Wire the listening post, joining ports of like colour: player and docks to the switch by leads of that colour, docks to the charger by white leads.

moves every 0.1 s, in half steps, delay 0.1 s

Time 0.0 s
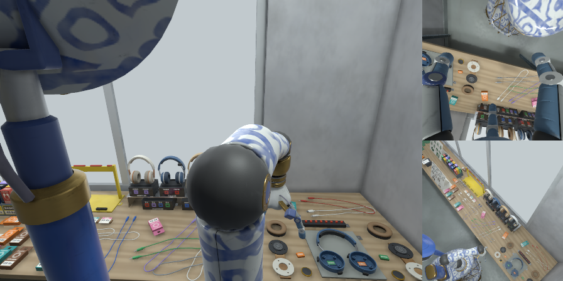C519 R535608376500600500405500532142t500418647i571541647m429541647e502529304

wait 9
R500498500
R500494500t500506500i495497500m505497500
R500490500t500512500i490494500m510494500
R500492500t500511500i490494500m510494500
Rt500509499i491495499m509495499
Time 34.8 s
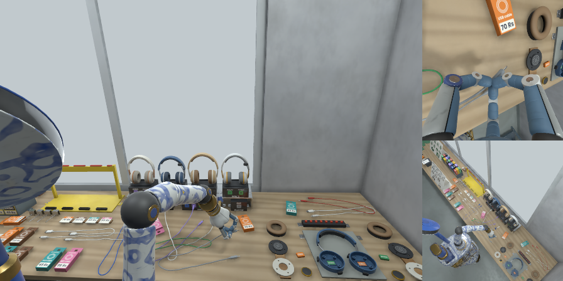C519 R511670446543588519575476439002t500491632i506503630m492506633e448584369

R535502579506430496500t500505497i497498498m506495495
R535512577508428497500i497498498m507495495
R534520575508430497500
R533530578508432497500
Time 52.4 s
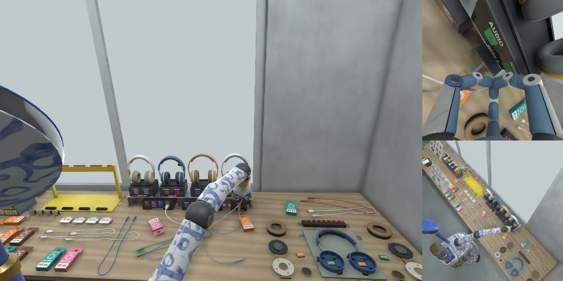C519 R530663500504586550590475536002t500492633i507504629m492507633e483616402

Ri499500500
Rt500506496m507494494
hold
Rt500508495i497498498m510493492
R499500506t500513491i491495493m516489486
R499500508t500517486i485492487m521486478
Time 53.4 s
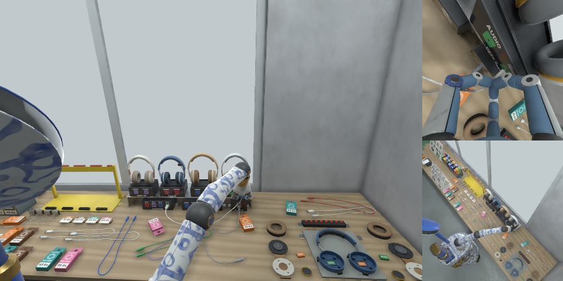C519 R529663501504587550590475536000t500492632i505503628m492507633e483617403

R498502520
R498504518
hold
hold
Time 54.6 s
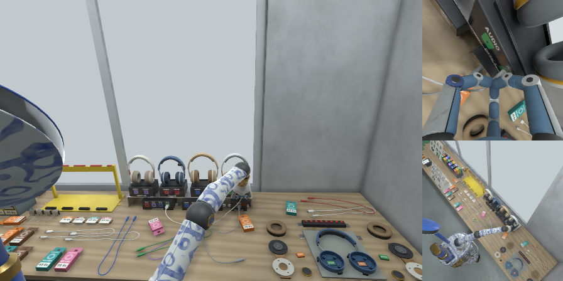C519 R529663502504586550590475536000t500493633i506504629m493508634e483617403

Rt500513490
hold
R499496492t500511491i492495493m514489486
R498490478500502500500t500502495i499499498m505494492
R496478458500508500500t500492499i507504502m495500497
R491464435500516500500t500489501i509505503m490502500
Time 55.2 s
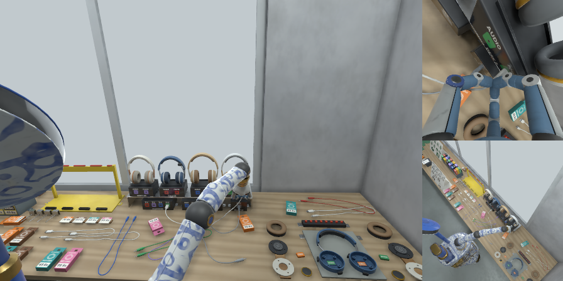C519 R529662499505586550590475535000t500493631i507503629m494506631e481612399

R481464415498528500500t500490502
R469468394498540500500i505503502
R462476383498550500500
R458484377496558500500
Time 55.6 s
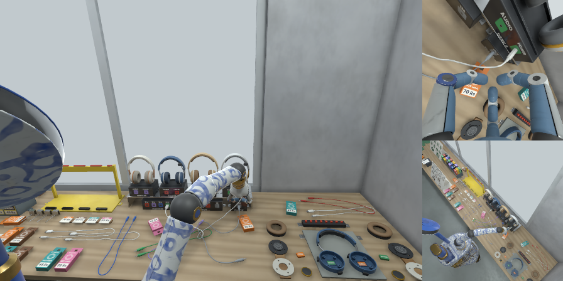C519 R525656484513586549595475518019t500482633i515508632m485509632e472597387

R456496379494564501500
R454504379496566502500
R454512379496566502500
R456520381496564502500
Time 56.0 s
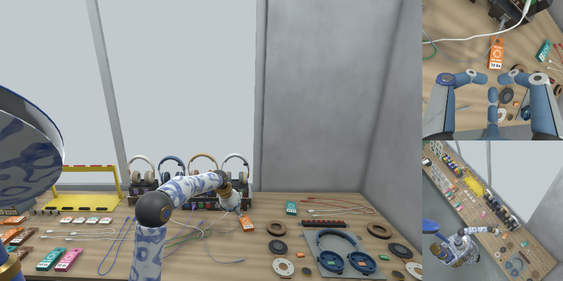C519 R517656458531587538594476477020t500481633i516509632m484509633e455584368

R456528387496560502500
R459538389496556502500
R466548403496546502500
R475554420496534502500
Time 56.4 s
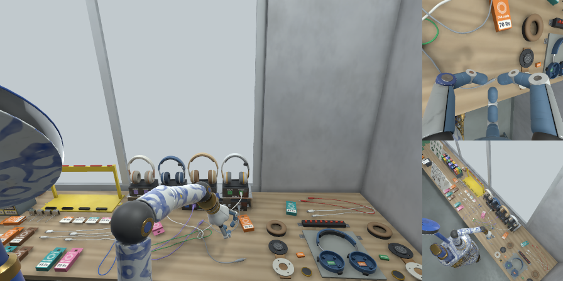C519 R508662433542588521577478440020t500481633i516509632m484509633e449581352

R485554443496520502500
R497550468
R503536486
R504518496500502500500
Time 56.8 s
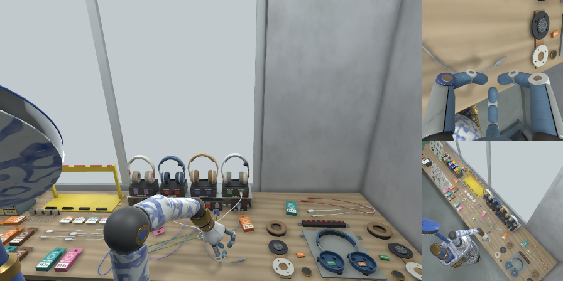C519 R504673421544589513567477429020t500481633i516509632m484509633e448580347

hold
hold
hold
R520518504
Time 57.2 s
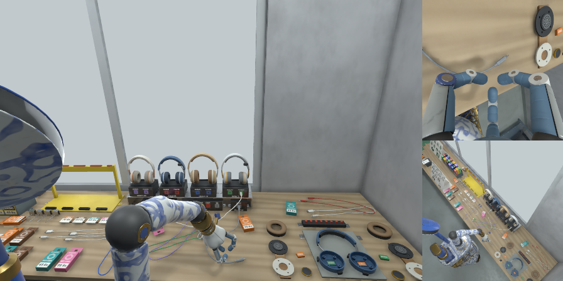C519 R505675420544589512566478428020t500481633i516509632m484509633e448580348

R539538509498498500500
R549552512
R545554508
R533548507
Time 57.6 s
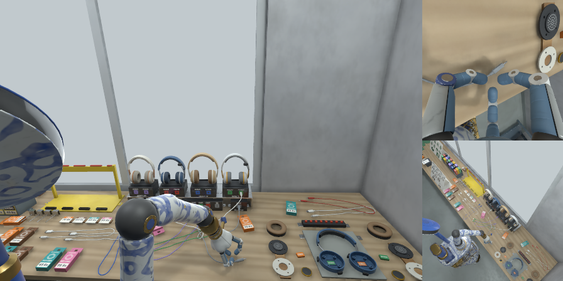C519 R512684422543589512567477429020t500481633i516509632m484509633e450581357

R518538504e517508531
R506520501
hold
hold
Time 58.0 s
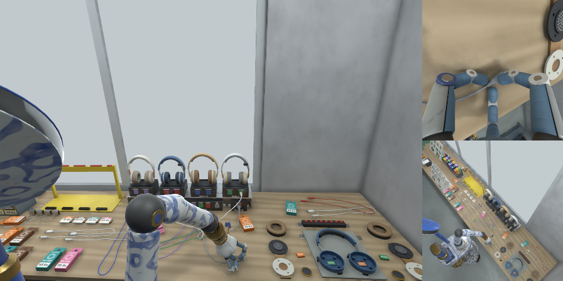C519 R516689423544589512567477429019t500483632i516509632m485509632e453583364

Rt500502501i498499500m501498500
Rt500504501i496498500m503497500
hold
Rt500504501i496498501m503498501
Rt500504501i496498501m504498501
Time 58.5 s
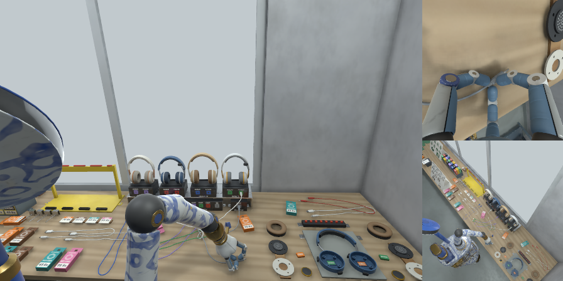C519 R516689423544589512567477429013t500486632i513508632m488507632e453583364

Rt500503500i497498501
Rt500500499i500500501m501499499
Rt500502498i497498499m504498497
R500506500t500504497i496497498m506497495
Ri495497498
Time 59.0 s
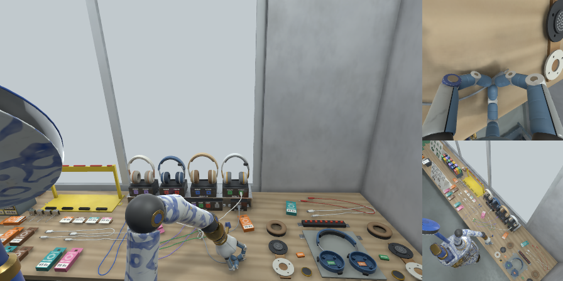C519 R516689423544589512567477429007t500489632i511507631m490506633e453583364

R500504500t500505497m507496495
R500496500t500505497m507495494
R500488500t500506497i498499501m508494494
R500480500i499500502m506494495
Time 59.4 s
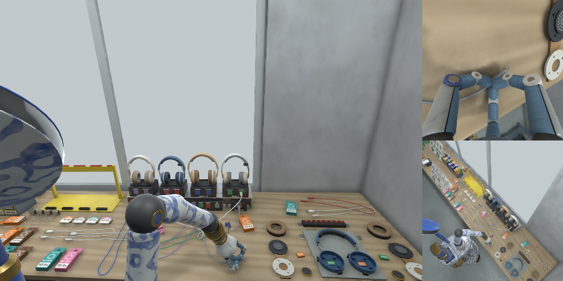C519 R516689423544589512567477429002t500491632i506504628m492506632e453583364

R500478500t500504498i499499501m505495496
R500474500
R500470500t500503498i500500501m504496497
R500468500t500503499m503497498
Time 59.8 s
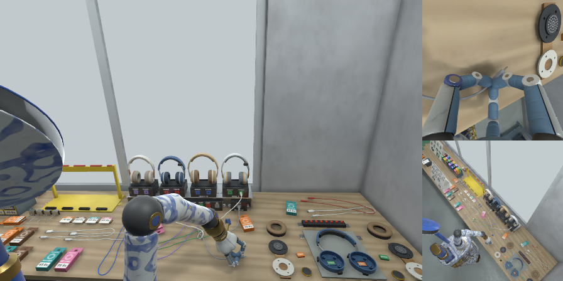C519 R516683423544589512567477429002t500491632i506504629m492506632e452582360

R500468500t500502499i502501502
R500478500
Rm503497498
Rm502497498
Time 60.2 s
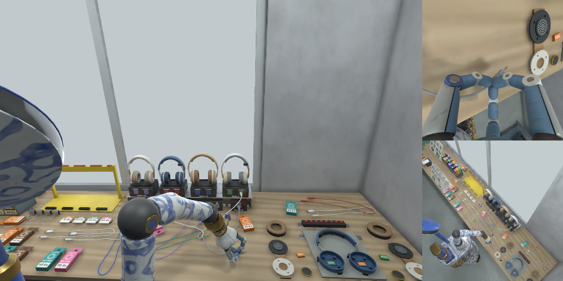C519 R516679423544589512567477429002t500491633i507504630m492506633e451581357

hold
R498496500500498500500m503497498
R497478506500496500500t500503498i499499500m504496497
R491460517500490498500t500504498
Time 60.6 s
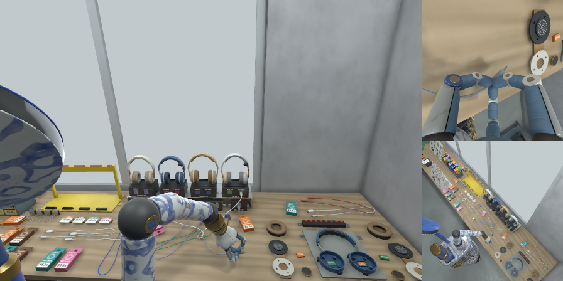C519 R516679423543589512567477430002t500491633i507504630m492506633e451581357

R482456548502478496500m505496496
R470466577502464496500i499499500
R462478603504448496500
R461488612505436494500t500504497i498499499
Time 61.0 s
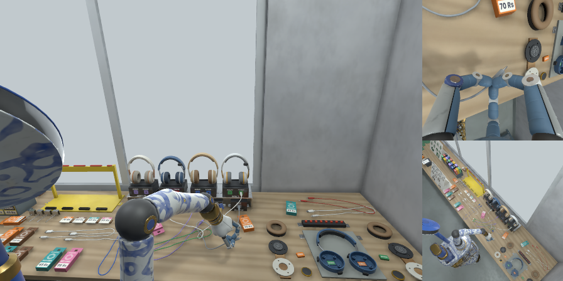C519 R511670434543588521579476444002t500491633i506504630m492506633e450581356

R461498612507430493500t500505497m506495495
R463506609507428493500i497498499m507494495
R463516609508428495500t500505496i497498498
R465524611510430497500t500506496m507494494
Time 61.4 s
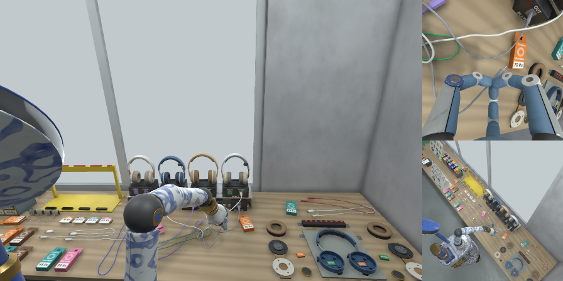C519 R503670458531585543595473486001t500491633i506504630m492507633e452583364

R469536607510436499500
R474544602510444499500
R481542590508458499500
R490534577506474499500
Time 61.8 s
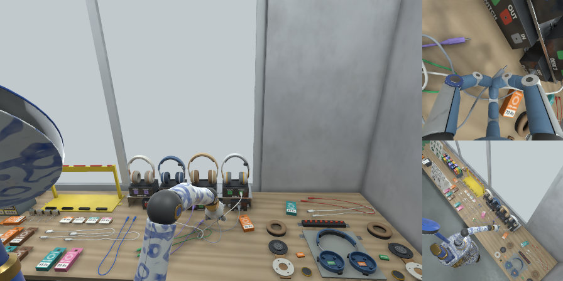C519 R496677480511582556592471525001t500491633i506504630m492507633e462589377

R495520559504486502500
R500512542
R502506522502500500500
R501502508t500504497i499499499m505495495
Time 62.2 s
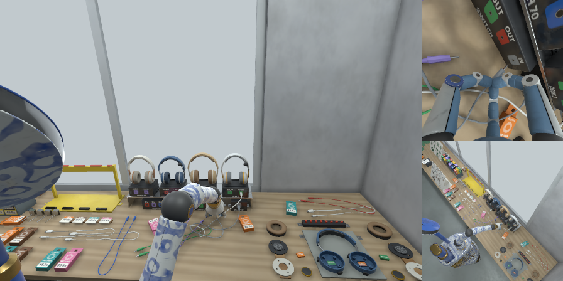C519 R495681492505581558590470533001t500491633i506504630m492507633e468596387

R500500500
R500500500
R500500502
R499496512504500500500
R498494522506502499500
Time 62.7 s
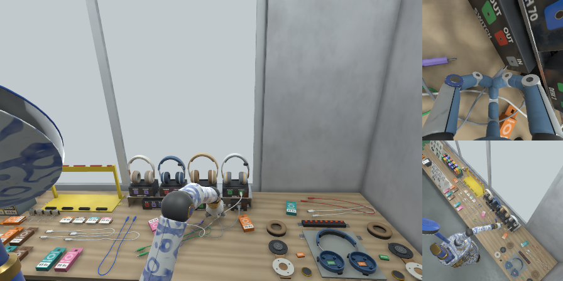C519 R495681492506581559590470532001t500491633i506504630m492507633e468596387

R500498520
R503504512
R506506505
R504506504
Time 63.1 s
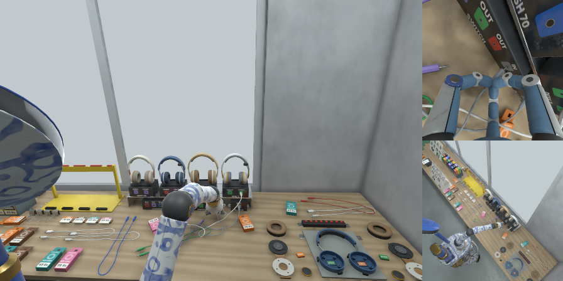C519 R495681496506579561590469531001t500491633i506504630m492507633e469597389

R502502504
R501498506
R498498504
hold
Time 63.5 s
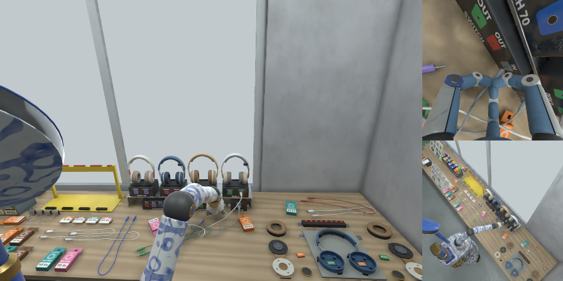C519 R496681497506579561590469531001t500491633i506504630m492506633e469598390

hold
hold
R500498504t500507495i495497497m509493493
R501498506t500511492i490494493m514490488
R499500508t500513490i488493490m517488485
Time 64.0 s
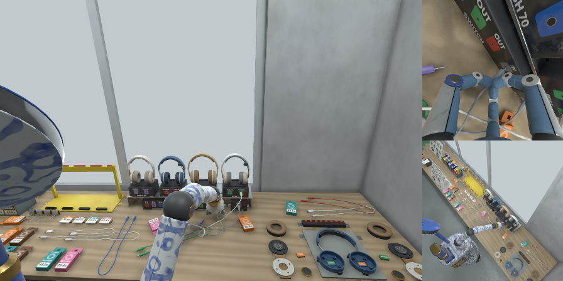C519 R496681497506579561590469531001t500491633i506503630m492506633e469598390

R499500508t500515489i486492488m519487482
R499500510t500516487i484491485m520486479
R499500512t500517486m521486478
R499500514i484490485
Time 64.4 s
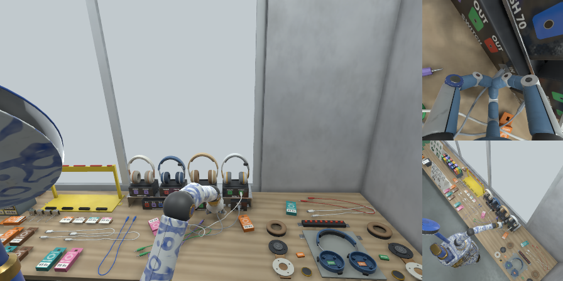C519 R496681498506579561590469531000t500491633i505503630m492506634e469599391

R499500516
R499500516
R499502516
hold
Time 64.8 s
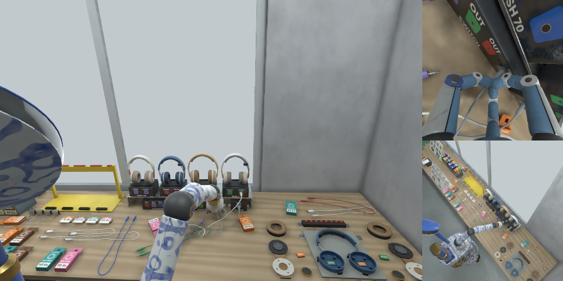C519 R496681500506579560590469531000t500491633i505503629m492506633e469599392

R501502514
R501502510
R500500504
R500500500
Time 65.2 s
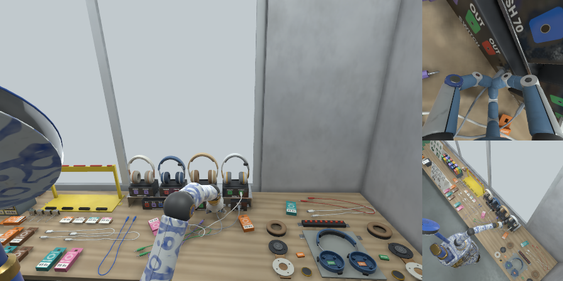C519 R496681500506579561590469531000t500491633i505503629m492506633e469600392

R500500496
R500500496
Rt500516487i485491486m520487480
Rt500515489i487492489m518488483
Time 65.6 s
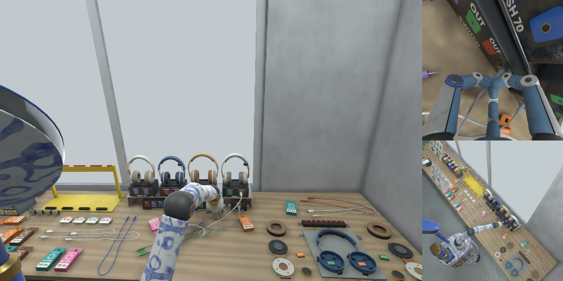C519 R496681500506579561590469531000t500492633i505503630m493506634e469599392

Rt500515488i486492487m519487481
R500498496t500516488i486491487
R497492486t500510491i491494491m514490486
R492482471t500499496i502500498m502497494
R474468454t500490500i510505502m492501498
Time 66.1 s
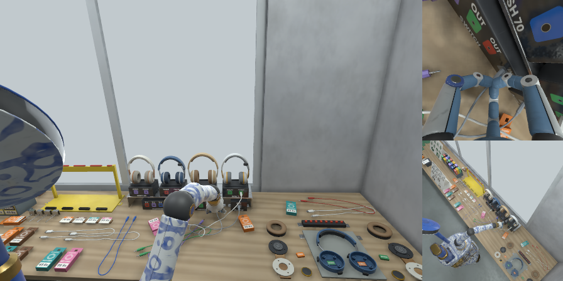C519 R495681499506579561590469531000t500492633i505504630m493507634e468598391

R453456446498498502500t500489501i510506502m490504501
R425454446496498502500i508505503
R400456452494496501500
R380462462492496501500
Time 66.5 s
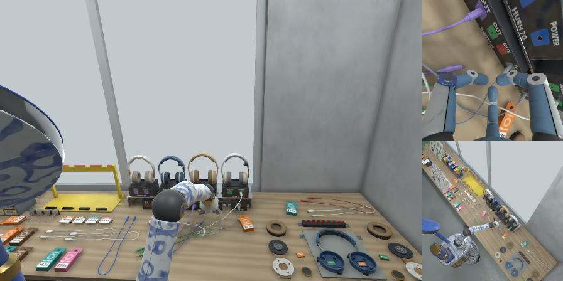C519 R486673488505580560590470532017t500483632i514508632m486508632e462590380

R373468472492496501500
R370476483492496501500
R367484489492494501500
R367490495490494501500
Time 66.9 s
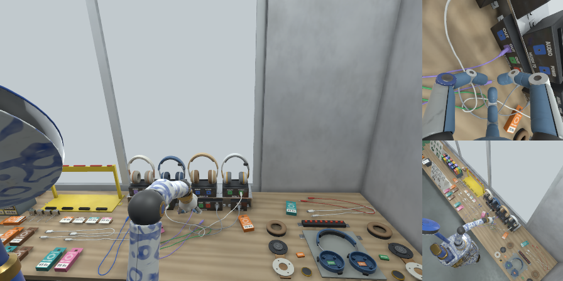C519 R457666481504583556589472536020t500482632i516509632m484509633e447585372

R367492497490494501500
R365496499492494501500
R368500501494494501500
R366504501494494501500e470512529
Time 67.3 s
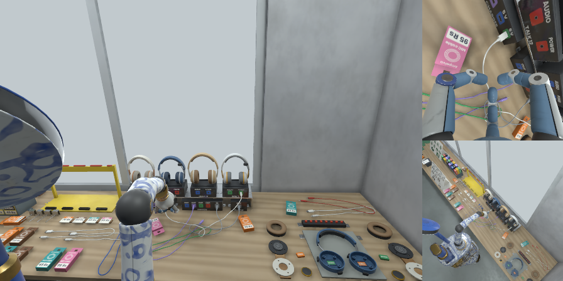C519 R433665481501586552587474541020t500482632i516509632m484509633e442585373

R365506499492496501500
R369510499494496501500
R371514499496496500500
R388520499496496502500
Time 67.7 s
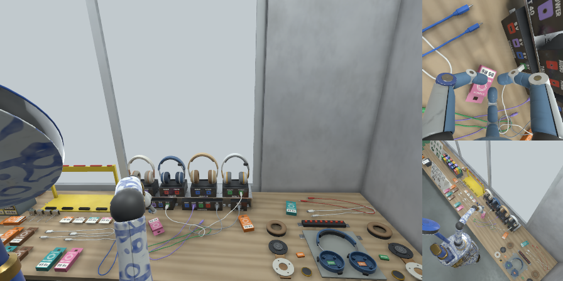C519 R405667481500588547586476545020t500482632i516509632m484509633e434589380

R408526502
R438532505
R462534507500498500500
R484524505
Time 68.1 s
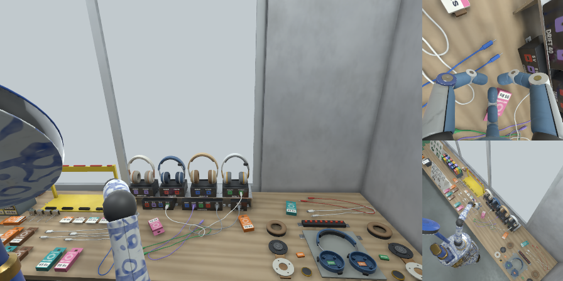C519 R386672481499589545586478547020t500482632i516509632m484509633e425594386

hold
hold
hold
hold
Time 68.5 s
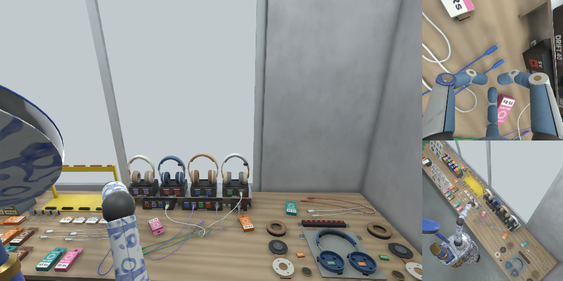C519 R384675482498589545585478547020t500482632i516509632m484509633e424595388

hold
R501520516500504500500
R503540532500506500500
R502556542502506500500
R503556538502506500500
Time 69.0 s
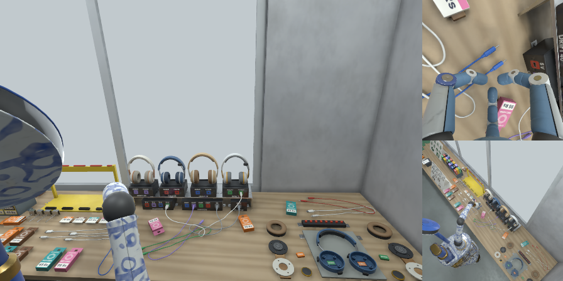C519 R384679485499589545586478545020t500482632i516509632m484509633e422598391

R502550524
R501538512
R500520504
hold
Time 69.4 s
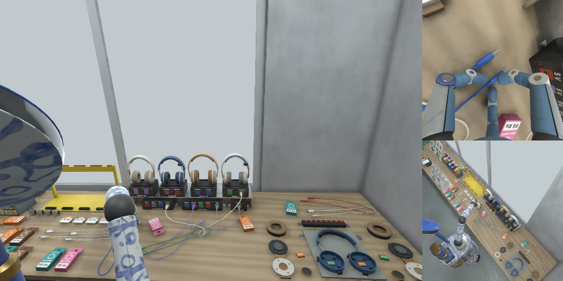C519 R384689491500589546588478543020t500482632i516509632m485509632e420603397

Rt500499501
Rt500499502
Rt500502501i498499500m501499501
Rt500504501i496498500m503497501
hold
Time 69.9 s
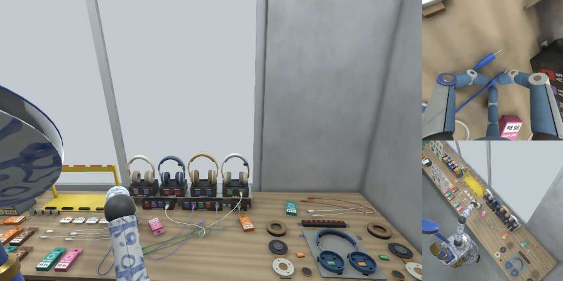C519 R384689491500589546588478543018t500483632i515508632m486509632e420603397

Rt500504501i496498501m503497501
Rt500504500m503498500
Ri497498501
Rt500501500i500500501m502499499
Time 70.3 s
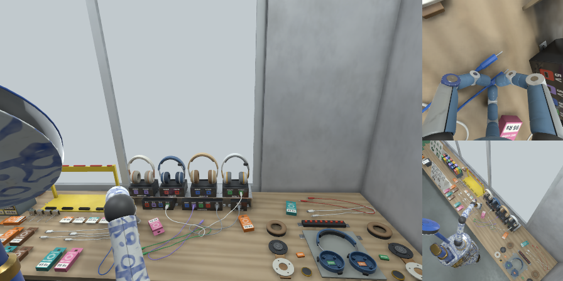C519 R384689491500589546588478543008t500488632i511507631m490506633e420603397

R502510500t500503498i496498499m505497497
R502508500t500504497i495497498m506496496
R502500500m507496495
R500492500t500505497i495497499
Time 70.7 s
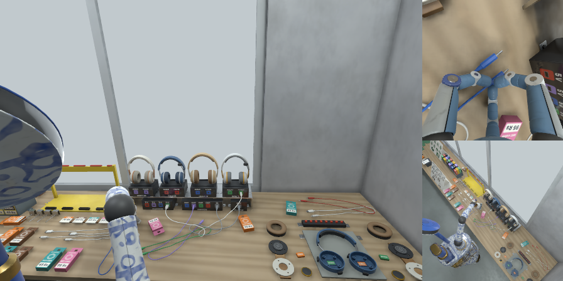C519 R384689491500589546588478543005t500489632i509505629m491506632e420603397

R500484500t500505497i496498499m507495495
R500478500t500504498i499499501m506496496
R500474500t500504498i499499500
R500470500
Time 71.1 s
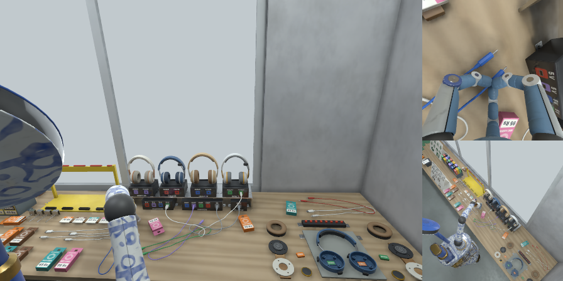C519 R384686491500589546588478543002t500490632i506503629m492506632e420603396

R500466500
R500466500i499500500m505496496
R500478500t500503498i500500501m505496497
Rm504496497
